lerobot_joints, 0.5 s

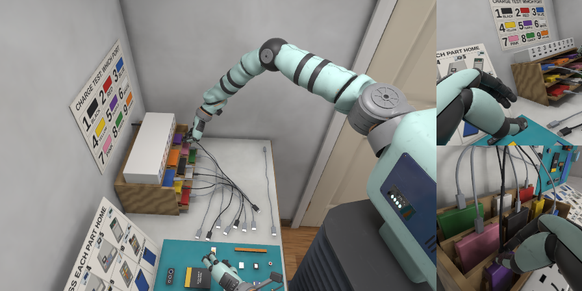R joints 84 77 -148 67 -119 -43 169, 484 -585 139, 67 -36 -65, 17 93 -34, 0, tips 15 33 104, 14 47 106, 5 38 53. L joints 44 27 -67 91 12 -13 80, 449 -98 143, 3 -72 -69, -78 42 -47, 26, tips 13 -20 104, 18 -58 105, 4 -58 105. Torso joints 326. Base. Camera 509 192 875, -14 -69 -71, -98 19 0
{"right_j1.pos": 84.0, "right_j2.pos": 77.1, "right_j3.pos": -148.0, "right_j4.pos": 66.6, "right_j5.pos": -118.6, "right_j6.pos": -42.9, "right_j7.pos": 169.1, "right_grip.pos": 0, "right_thumb_x.pos": 14.8, "right_thumb_y.pos": 33.3, "right_thumb_z.pos": 104.3, "right_index_x.pos": 13.5, "right_index_y.pos": 47.4, "right_index_z.pos": 105.7, "right_middle_x.pos": 5.4, "right_middle_y.pos": 38.1, "right_middle_z.pos": 52.8, "left_j1.pos": 44.1, "left_j2.pos": 27.5, "left_j3.pos": -66.5, "left_j4.pos": 90.5, "left_j5.pos": 11.7, "left_j6.pos": -12.8, "left_j7.pos": 79.6, "left_grip.pos": 32, "left_thumb_x.pos": 12.9, "left_thumb_y.pos": -20.2, "left_thumb_z.pos": 104.2, "left_index_x.pos": 17.6, "left_index_y.pos": -58.5, "left_index_z.pos": 105.2, "left_middle_x.pos": 3.6, "left_middle_y.pos": -58.2, "left_middle_z.pos": 104.7, "t1.pos": 326.0, "forward.pos": 0.0, "left.pos": 0.0, "turn_left.pos": 0.0}

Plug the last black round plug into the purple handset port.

{"right_j1.pos": 83.2, "right_j2.pos": 75.9, "right_j3.pos": -147.6, "right_j4.pos": 64.7, "right_j5.pos": -118.2, "right_j6.pos": -43.5, "right_j7.pos": 170.2, "right_grip.pos": 1, "right_thumb_x.pos": 14.1, "right_thumb_y.pos": 62.7, "right_thumb_z.pos": 88.6, "right_index_x.pos": 19.9, "right_index_y.pos": 16.0, "right_index_z.pos": 87.1, "right_middle_x.pos": 5.4, "right_middle_y.pos": 38.1, "right_middle_z.pos": 52.6, "left_j1.pos": 44.2, "left_j2.pos": 27.4, "left_j3.pos": -66.6, "left_j4.pos": 90.3, "left_j5.pos": 11.7, "left_j6.pos": -12.7, "left_j7.pos": 79.6, "left_grip.pos": 32, "left_thumb_x.pos": 13.1, "left_thumb_y.pos": -19.8, "left_thumb_z.pos": 104.2, "left_index_x.pos": 17.6, "left_index_y.pos": -58.7, "left_index_z.pos": 105.3, "left_middle_x.pos": 3.6, "left_middle_y.pos": -58.4, "left_middle_z.pos": 104.8, "t1.pos": 326.0, "forward.pos": 0.0, "left.pos": 0.2, "turn_left.pos": 0.0}
